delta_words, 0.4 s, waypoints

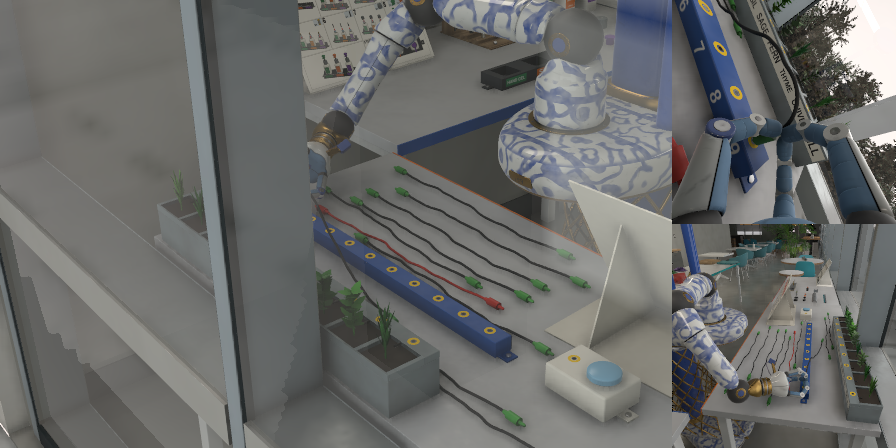R -139 942 1925, -39 13 -91, -82 -49 28, 3, tips 0 -11 134, 1 5 134, -11 7 132. Base. Camera 1013, -2 47 88, 100 5 0

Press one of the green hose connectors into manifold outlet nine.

R down 10 away 1 tipaway 0 close 3t500504497i495493495m504498498
